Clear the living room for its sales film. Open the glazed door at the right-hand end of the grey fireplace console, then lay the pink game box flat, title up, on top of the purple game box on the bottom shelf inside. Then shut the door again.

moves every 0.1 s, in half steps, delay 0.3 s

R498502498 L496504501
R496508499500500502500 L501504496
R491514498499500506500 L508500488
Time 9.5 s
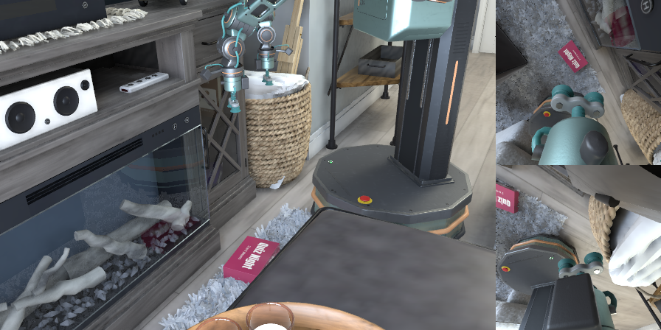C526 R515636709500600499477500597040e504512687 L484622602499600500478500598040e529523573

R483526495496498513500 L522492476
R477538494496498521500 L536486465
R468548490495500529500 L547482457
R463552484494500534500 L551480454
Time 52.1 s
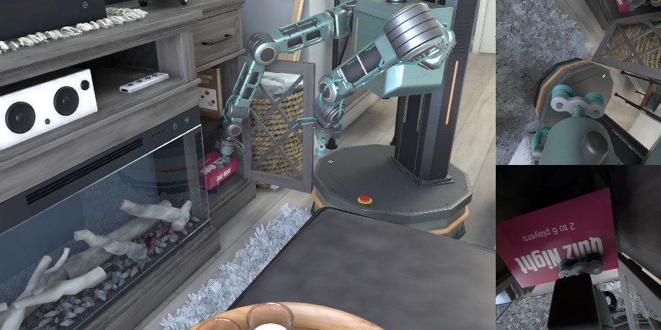C526 R465717698472595516553501585040e506598677 L548646580498583556517445582040e579553502

hold
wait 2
R500500498502500502500
R501494496505500503500
R506490491505500505500
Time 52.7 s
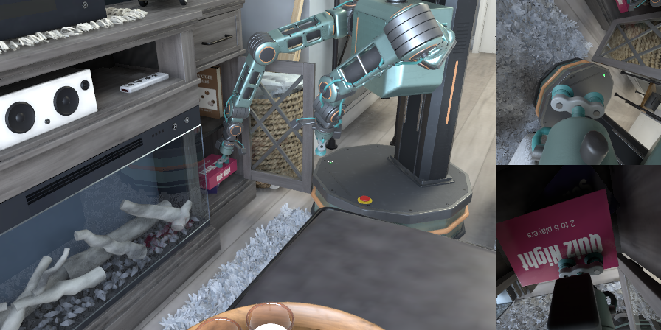C526 R465717698471594517553502585040e506598677 L548646580498583556517445582040e579553502

R513492483505500505500
R527498469e509462452
R536506451
R531518450500500498500
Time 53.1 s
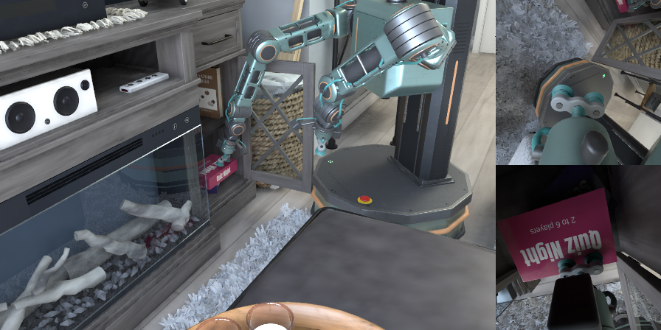C526 R467714697468593519553501585040e506596674 L548646579498583556517445582040e579553502

R522530453
R502538469499500496500
R489542484497500496500
R478530502
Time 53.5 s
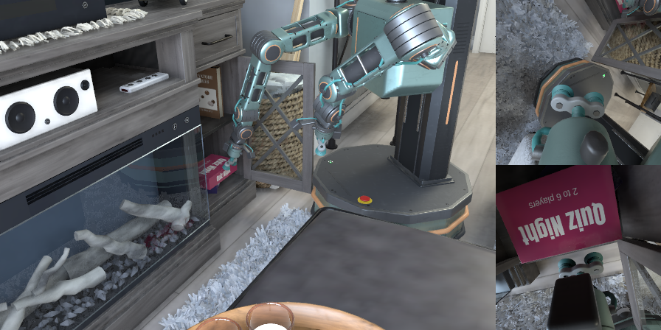C526 R474716687468593520553500585040e509595666 L548646579498583556517445582040e579553502

R476516515
R479506518
R482504515
R482504513
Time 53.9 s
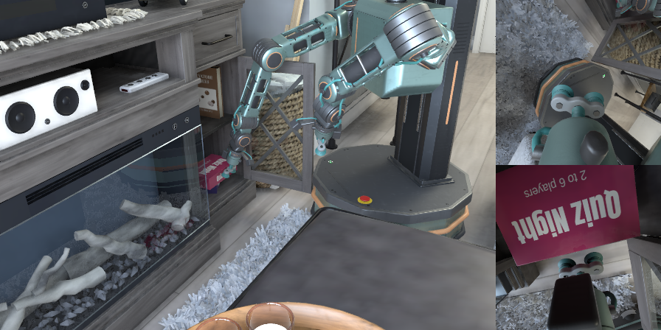C526 R472722685469593519553500585040e510602667 L548646580498583556517445582040e579553502

R484506515
R484506515
R484504513
R484504513
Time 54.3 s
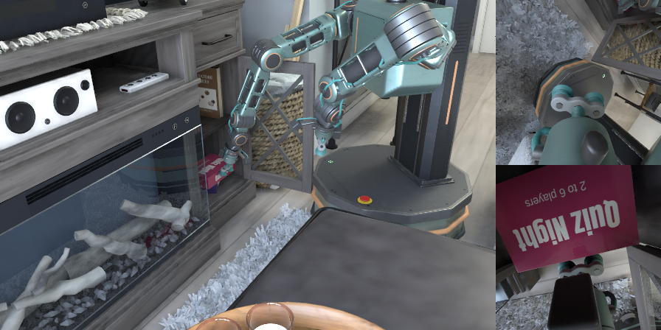C526 R469722688469593519553500585040e509603670 L548646579498583556517445582040e579553502

R484506513
R484506513
R486506511
R489506508
